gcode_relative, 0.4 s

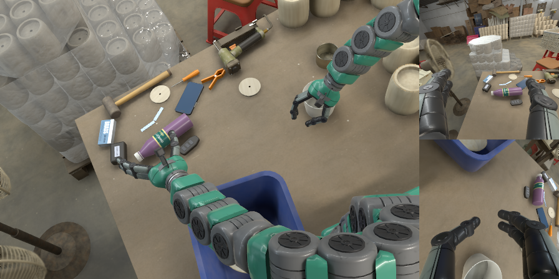R 472 165 206, 0 62 -79, 75 52 41, 30, tips 0 -24 146, 12 23 147, -12 23 146. L 445 612 455, 91 30 -29, 25 -95 -20, 126, tips 0 75 145, 12 -74 147, -12 -74 147. Camera -109 469 1332, 50 -1 -87, -36 -91 -20

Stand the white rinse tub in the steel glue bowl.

T1 G91 G1 X10.9 Y-39.6 Z-1.9 A0.4 B5.0 C-15.2 S30.4
